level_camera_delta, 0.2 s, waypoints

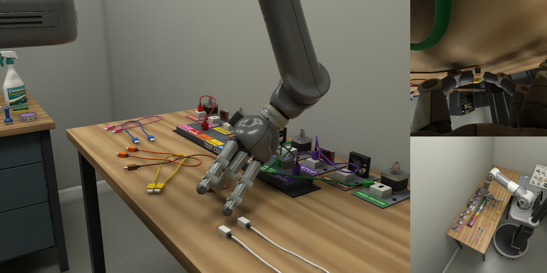R 13 361 766, -66 75 -9, -5 -16 -99, 19, tips 0 -22 158, 30 125 157, 0 20 160, -30 125 156. Base. Camera 378, 0 31 95, 100 1 0

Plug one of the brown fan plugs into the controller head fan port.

R500507500500500499500t500500500i500500500m500500500r500500500 B500500500
